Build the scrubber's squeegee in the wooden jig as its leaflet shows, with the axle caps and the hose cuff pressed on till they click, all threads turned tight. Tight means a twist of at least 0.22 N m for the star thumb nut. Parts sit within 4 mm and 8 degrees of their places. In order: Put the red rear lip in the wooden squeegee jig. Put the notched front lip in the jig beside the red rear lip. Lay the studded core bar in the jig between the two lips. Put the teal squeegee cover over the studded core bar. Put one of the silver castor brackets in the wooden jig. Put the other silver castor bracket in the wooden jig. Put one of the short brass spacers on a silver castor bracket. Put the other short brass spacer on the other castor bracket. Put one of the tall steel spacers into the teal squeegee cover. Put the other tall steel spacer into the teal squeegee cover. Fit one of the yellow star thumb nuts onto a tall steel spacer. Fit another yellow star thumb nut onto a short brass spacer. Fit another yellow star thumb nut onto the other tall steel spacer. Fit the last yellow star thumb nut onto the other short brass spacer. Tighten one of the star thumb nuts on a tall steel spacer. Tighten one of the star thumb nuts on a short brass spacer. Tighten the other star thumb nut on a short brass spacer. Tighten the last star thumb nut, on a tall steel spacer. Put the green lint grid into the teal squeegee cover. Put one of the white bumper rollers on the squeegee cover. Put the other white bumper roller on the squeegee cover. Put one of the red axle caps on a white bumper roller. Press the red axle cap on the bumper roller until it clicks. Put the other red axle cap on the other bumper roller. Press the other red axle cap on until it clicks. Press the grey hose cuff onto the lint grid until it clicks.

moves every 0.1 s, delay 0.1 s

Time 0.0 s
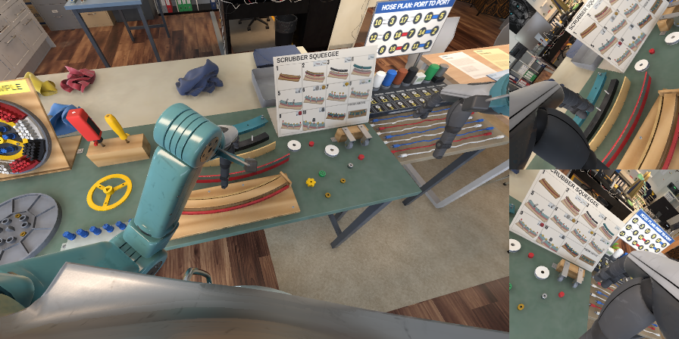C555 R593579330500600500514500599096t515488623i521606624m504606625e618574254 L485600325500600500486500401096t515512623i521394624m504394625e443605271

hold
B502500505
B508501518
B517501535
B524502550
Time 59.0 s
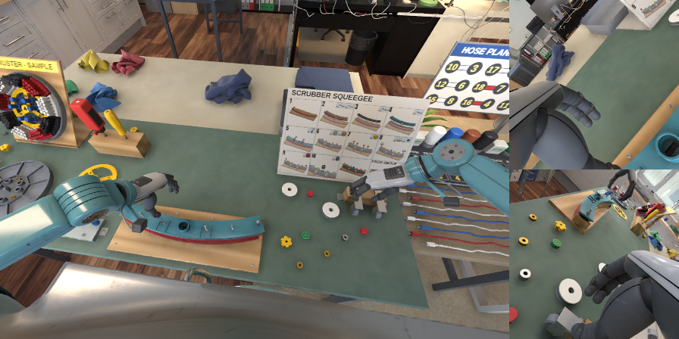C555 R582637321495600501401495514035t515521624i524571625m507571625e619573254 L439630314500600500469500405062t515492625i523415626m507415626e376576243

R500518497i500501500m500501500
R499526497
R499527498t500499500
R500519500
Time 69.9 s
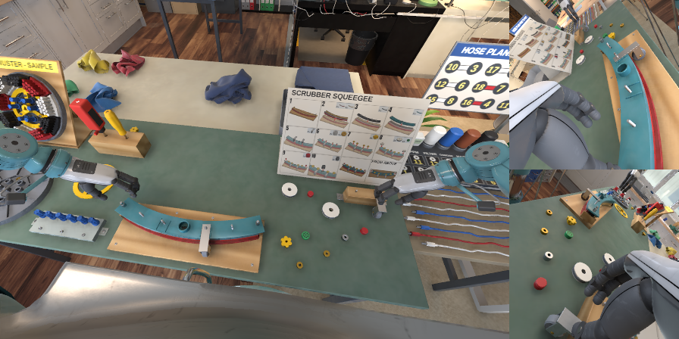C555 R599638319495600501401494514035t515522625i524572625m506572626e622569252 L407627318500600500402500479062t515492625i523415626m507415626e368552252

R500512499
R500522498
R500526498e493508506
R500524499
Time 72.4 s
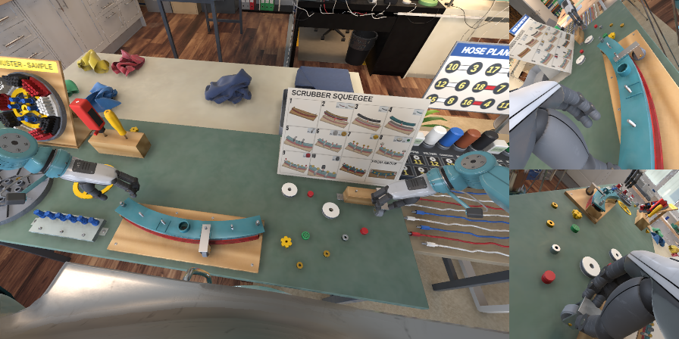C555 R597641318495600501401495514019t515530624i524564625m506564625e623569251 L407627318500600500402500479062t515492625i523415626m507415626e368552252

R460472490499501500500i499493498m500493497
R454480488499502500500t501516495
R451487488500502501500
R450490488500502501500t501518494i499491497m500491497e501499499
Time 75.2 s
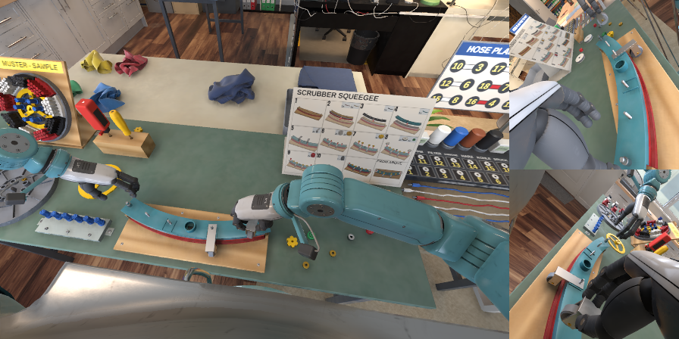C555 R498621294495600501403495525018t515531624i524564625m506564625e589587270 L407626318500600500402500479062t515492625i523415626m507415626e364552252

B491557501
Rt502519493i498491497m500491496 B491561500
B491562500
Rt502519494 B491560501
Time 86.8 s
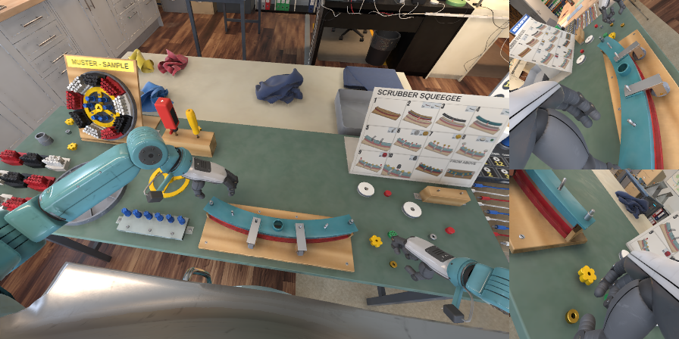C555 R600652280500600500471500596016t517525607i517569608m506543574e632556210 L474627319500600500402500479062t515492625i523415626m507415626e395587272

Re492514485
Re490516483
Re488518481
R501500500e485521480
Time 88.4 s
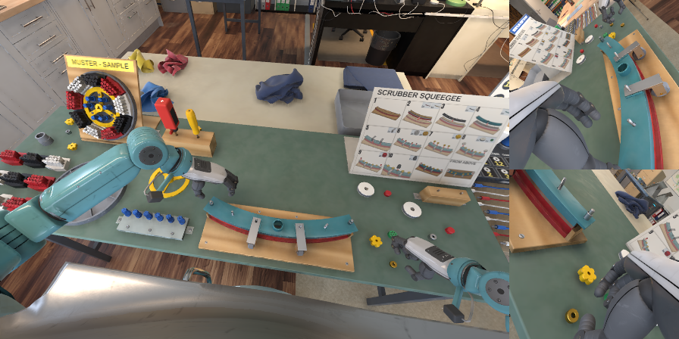C555 R600652280500600500471500596016t517525607i517569608m506543574e598592189 L474627319500600500402500479062t515492625i523415626m507415626e395587272

R500504499
R500515499
R500524499
R500526500
R500521500
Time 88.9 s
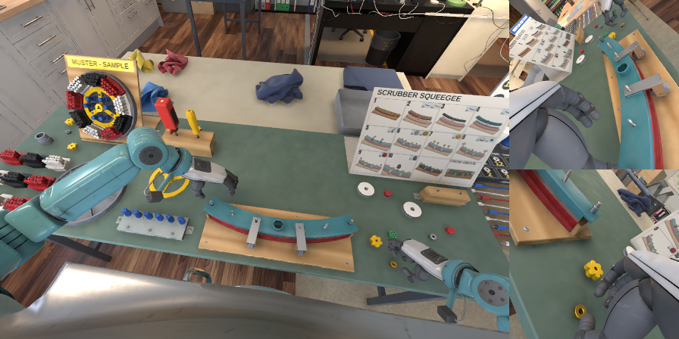C555 R600659280500600500471500596016t517525607i517569608m506543574e596593190 L474627319500600500402500479062t515492625i523415626m507415626e395587272

R500512500
hold
hold
Rt500505500i500496501
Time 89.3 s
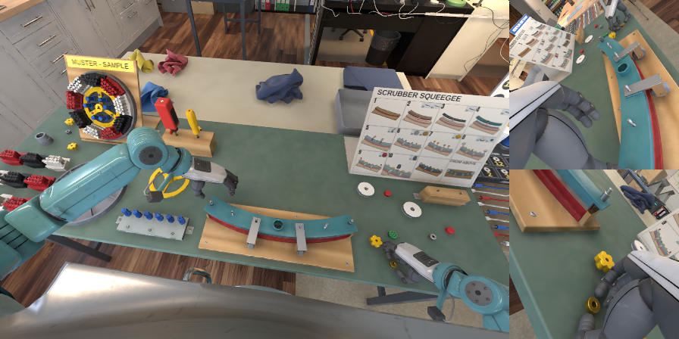C555 R600664280500600500471500596016t517525607i517568607m506543574e596594191 L474627319500600500402500479062t515492625i523415626m507415626e395587272

hold
Ri500495500
Ri501495500
Ri501495500
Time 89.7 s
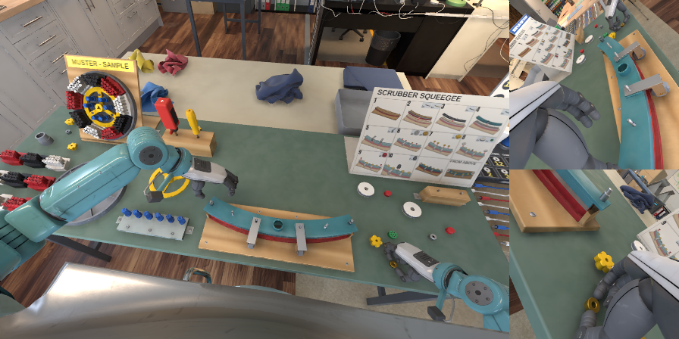C555 R600664280500600500471500596008t517530607i518563608m506543574e596594191 L474627319500600500402500479062t515492625i523415626m507415626e395587272

Rt501502500i501495500
Rt500503500i500495500
Rt500500499i500499499
Rt500501498i500498498m500500498
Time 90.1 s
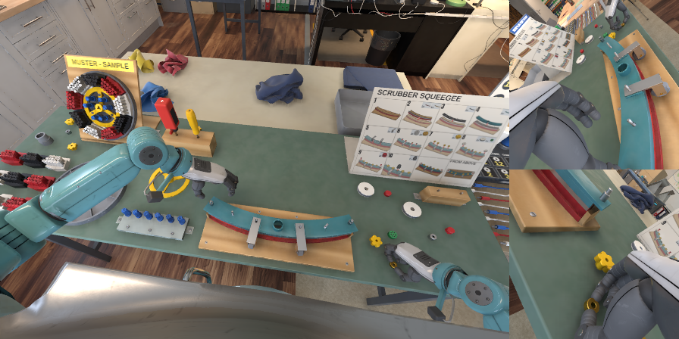C555 R600664280500600500471500596006t517531607i518559608m506543574e596594191 L474627319500600500402500479062t515492625i523415626m507415626e395587272

Rt500502498m500500497
Rt501504499i501497499m500500497
Rm500500497
Rm500500497
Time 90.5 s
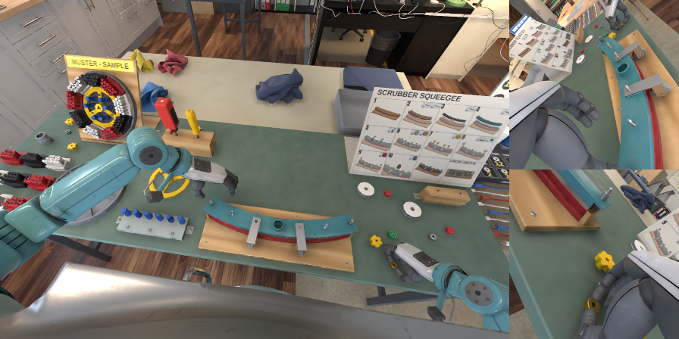C555 R600664280500600500471500596005t518532606i519560607m506543571e596594191 L474627319500600500402500479062t515492625i523415626m507415626e395587272

Rt500502499i500496499m500500497
Rm500500497
R499495500
R498482500m500500497
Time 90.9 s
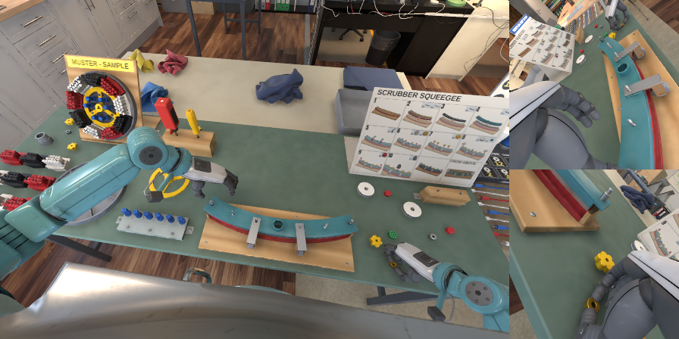C555 R600663280500600500471500596004t518532606i518560608m506544567e596594191 L474627319500600500402500479062t515492625i523415626m507415626e395587272

R492470503
R480464507
R468465511500499500500e492507502
R459473513500497500500e488512508
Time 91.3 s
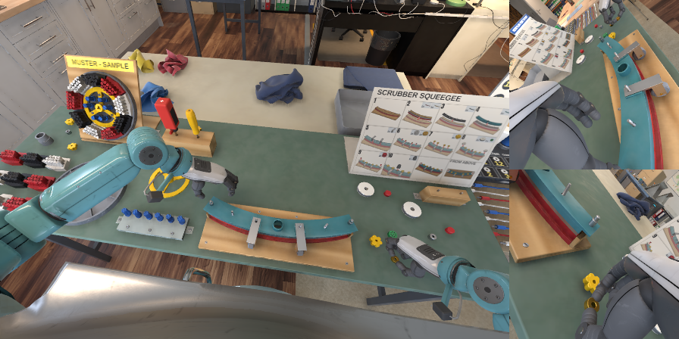C555 R592649283500600500470500595004t518532606i518560608m506543565e595594190 L474627319500600500402500479062t515492625i523415626m507415626e395587272

R454481515500496500500e487515514
R452487516500495500500e485517518
R451490516500495501500e481519521
R450492516500496501500
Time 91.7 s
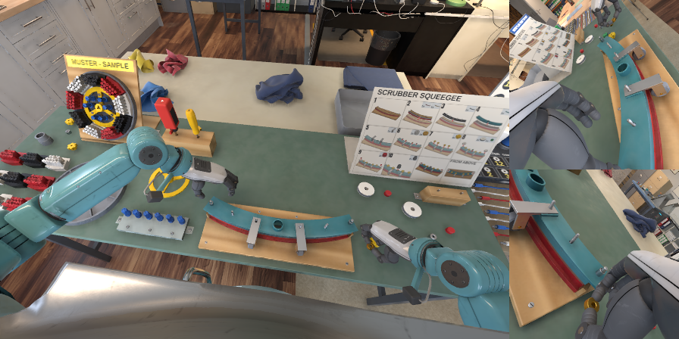C555 R572642289500600500464500593004t518532606i518560608m506543565e588601197 L474626319500600500402500479062t515492625i523415626m507415626e395587272

R450494517500496501500
R451494517500496500500
R451494516500496500500
R450494516500496500500
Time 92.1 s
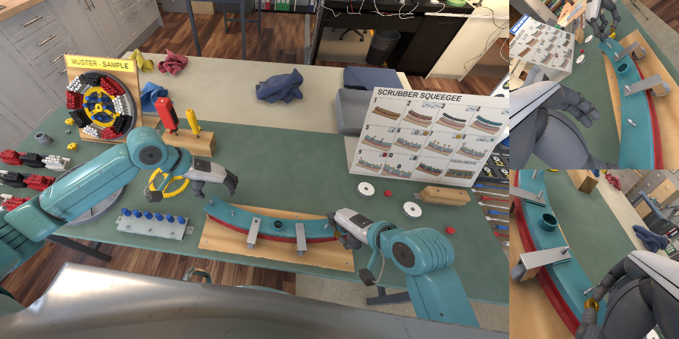C555 R550640296500600500459500591004t518532606i518560608m506543565e578608207 L474626319500600500402500479062t515492625i523415626m507415626e395587272

R453495515500496501500e481509527
R461495513e490505524
R473497509500498500500e498502519
R487498504e501500510
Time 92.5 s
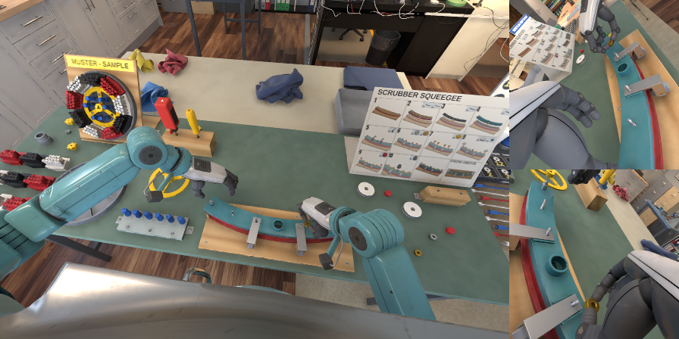C555 R534638302500600500455500589004t518532606i518560608m506543565e572611218 L474626319500600500402500479062t515492625i523415626m507415626e395587272

hold
R500500500
hold
R500503500501500501500
R501510500502500502500
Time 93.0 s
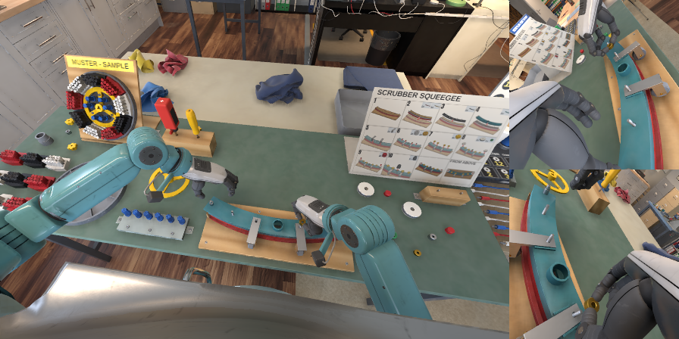C555 R533638302500600500455500589004t518532606i518560608m506543565e573611218 L474627319500600500402500479062t515492625i523415626m507415626e395587272

R501515500
R501514500t499501499i501495497m500501499
R500511500501500500500
hold
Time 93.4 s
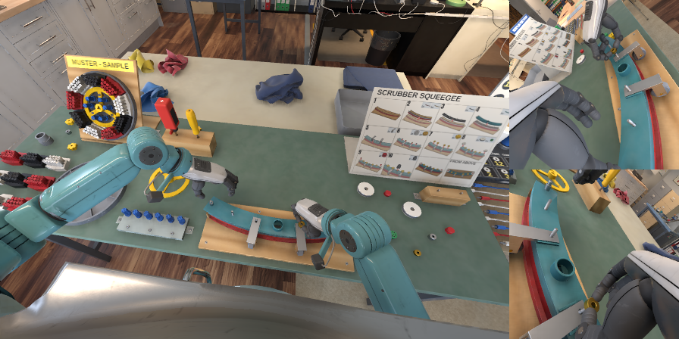C555 R533644302498600502455498589005t518532606i518560608m506544564e573610216 L474627319500600500402500479062t515492625i523415626m507415626e395587272

hold
hold
R500506500
R500512500i500497498
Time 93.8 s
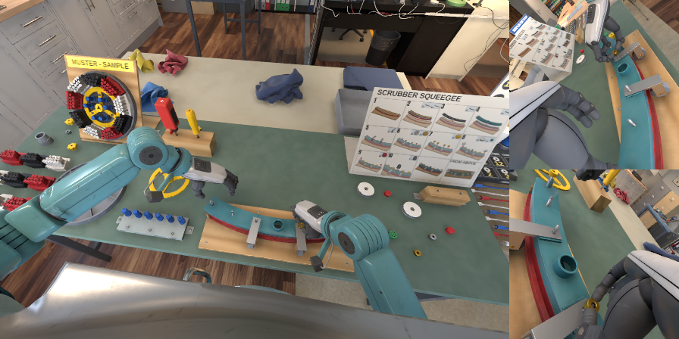C555 R533645302498600502455497589005t517532606i518559608m506544564e573610215 L474627319500600500402500479062t515492625i523415626m507415626e395587272

R500510500t500501500i500499500
Rt500499500i500501500
Rt500498500i500501500
Rt500497500i500502500
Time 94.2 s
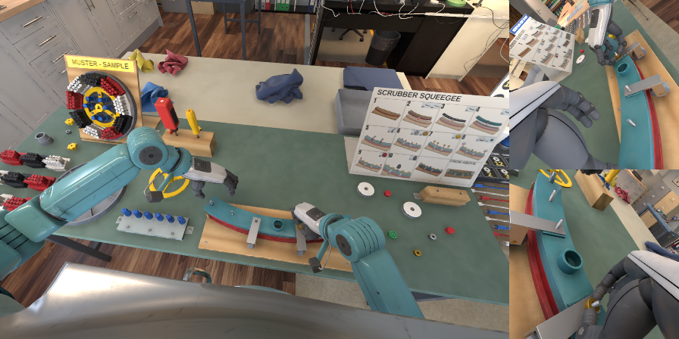C555 R533648302498600502455497589007t517531606i518561608m506544564e573610215 L474627319500600500402500479062t515492625i523415626m507415626e395587272

Rt500497501i500502500
Rt499495500i499506500m500500502
Rt500495501i499506500m500499505
Rt500496500m500500506
Rt500497500m500500506
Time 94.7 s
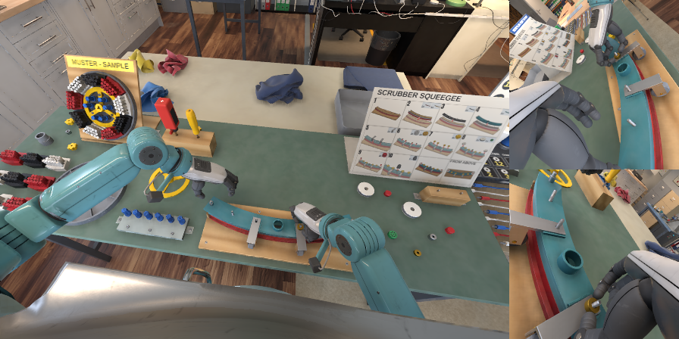C555 R533648302498600502455497589014t517526606i517567608m506544568e573610215 L474627319500600500402500479062t515492625i523415626m507415626e395587272

Ri500499500m500500505
Rt500499501i500499500
Rm500500502
hold
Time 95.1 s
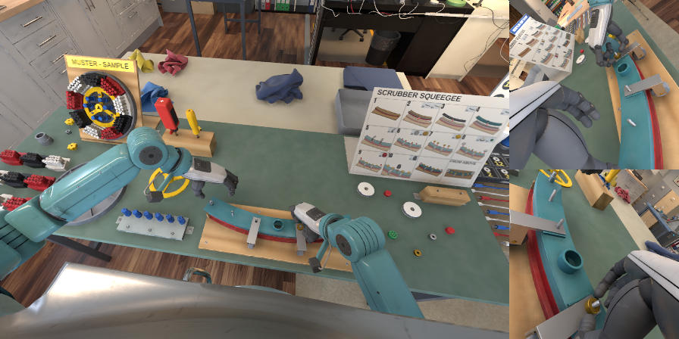C555 R533648302499600502455497589016t517525606i517567608m506544573e573610215 L474627319500600500402500479062t515492625i523415626m507415626e395587272

Rt500500501
R501498500
R504487500
R510476499t500499500i500502500
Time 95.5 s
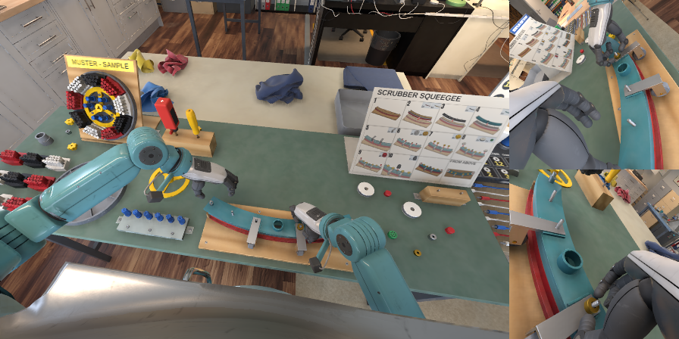C555 R534646302499600502455497589015t517525607i517567608m506544574e574610215 L474627319500600500402500479062t515492625i523415626m507415626e395587272

R527480496500502500500t500500499
R544491493499505500500
R553498491499507500500
R555501491500507500500e527487479
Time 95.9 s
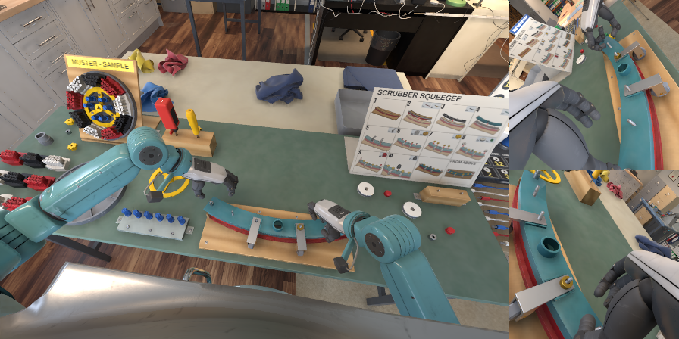C555 R550640299499600502460498592016t517525606i517569608m506544574e584607211 L474627319500600500402500479062t515492625i523415626m507415626e395587272

R555504491500507499500
R554505491499507499500
R554505492499507500500
R555504492500506500500
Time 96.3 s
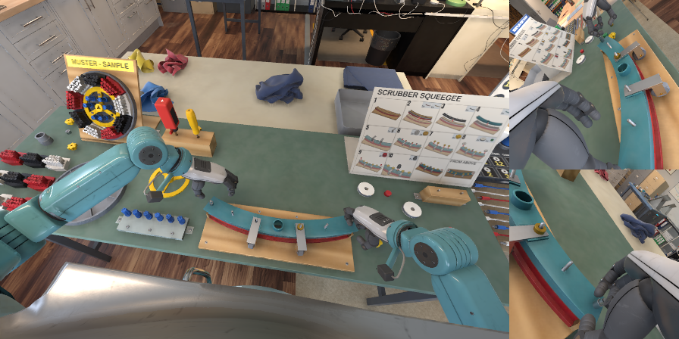C555 R573642296499600501470499595016t517525606i517569608m506544574e595600202 L474626319500600500402500479062t515492625i523415626m507415626e395587272

R555504491500506499500
R554505491499506499500e516484488
R554506491499507499500
R554507491499508500500
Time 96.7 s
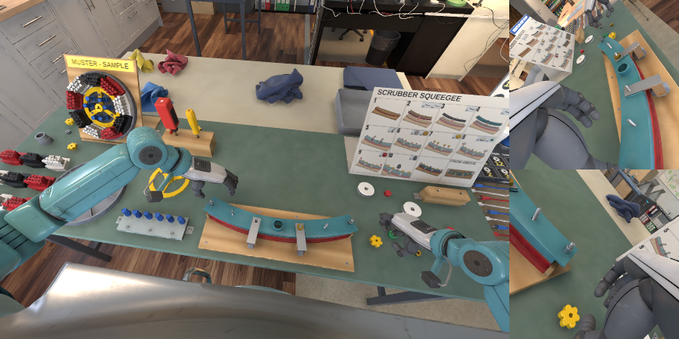C555 R597644292500600501479499598016t517525606i517569608m506544574e603592197 L474627319500600500402500479062t515492625i523415626m507415626e395587272

R554510491500508500500
R551513492500507499500
R540517494
R526518496
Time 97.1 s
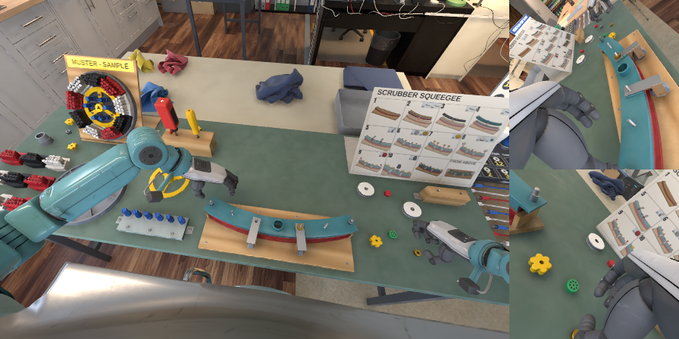C555 R617649289500600500488500599016t517525606i517569608m506544574e608588196 L474627319500600500402500479062t515492625i523415626m507415626e395587272

R512512498
R504505499
hold
hold
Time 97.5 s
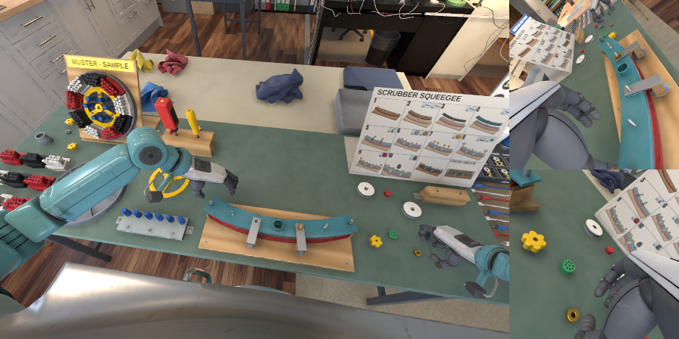C555 R621652288500600500488500599016t517525606i517569608m506544574e609588197 L474627319500600500402500479062t515492625i523415626m507415626e395587272

R499511500
R498523499
R499527499
R499524500
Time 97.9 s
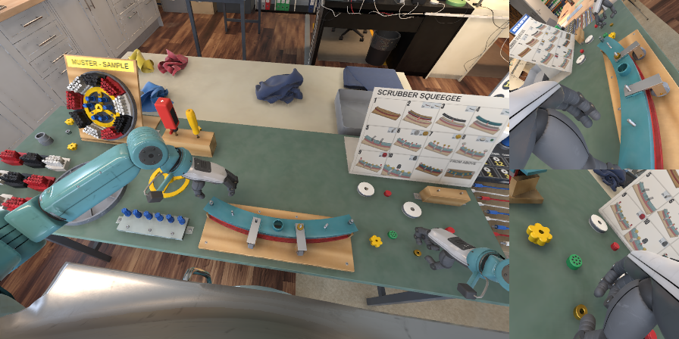C555 R620660288500600500488500599016t517525606i517569608m506544574e607590199 L474627319500600500402500479062t515492625i523415626m507415626e395587272

R500514500
hold
hold
R500500500t500503500i500497500
Rt500505500i500495500
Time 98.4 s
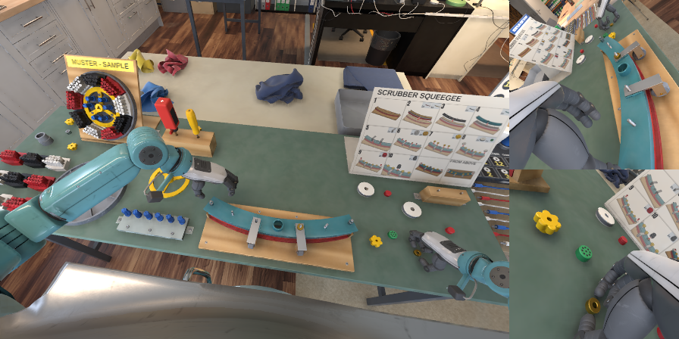C555 R620664288500600500488500599016t517525606i517569608m506544574e606591200 L474627319500600500402500479062t515492625i523415626m507415626e395587272

hold
Ri501495500
Ri501495500
Rt501502500i501495500
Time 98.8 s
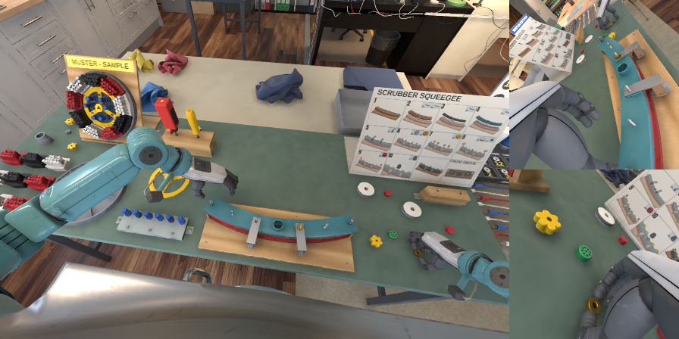C555 R620664288500600500488500599008t517530606i518563608m506544574e606591200 L474627319500600500402500479062t515492625i523415626m507415626e395587272

Rt500503500i500495500
Rt500500499i500499499
Rt500502498i500498498m500500498
Rm500500497
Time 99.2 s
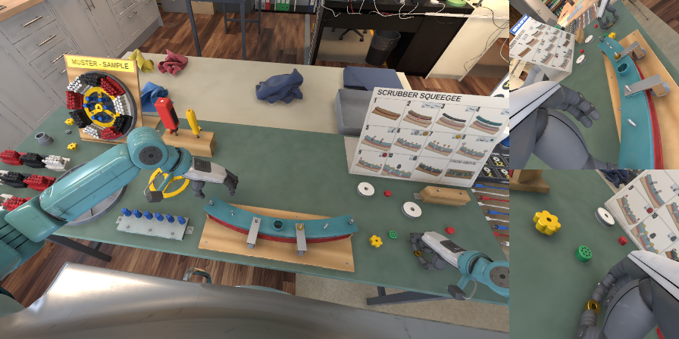C555 R620663288500600500488500599007t517530606i518560608m506544574e606591200 L474627319500600500402500479062t515492625i523415626m507415626e395587272

Rt501503499i501496499m500500497
Rm500500497
Rm500500497
Rt500501499m500500497
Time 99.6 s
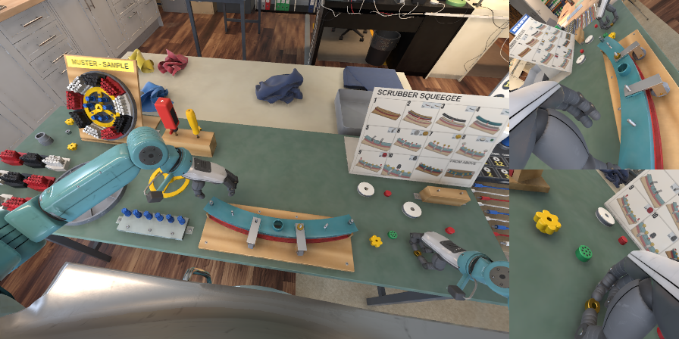C555 R620664288500600500488500599005t518532606i519560608m506544570e606591200 L474627319500600500402500479062t515492625i523415626m507415626e395587272

Ri500497499m500500497
R500498500
R499485500m500500499
R496469501m500500501e503493491
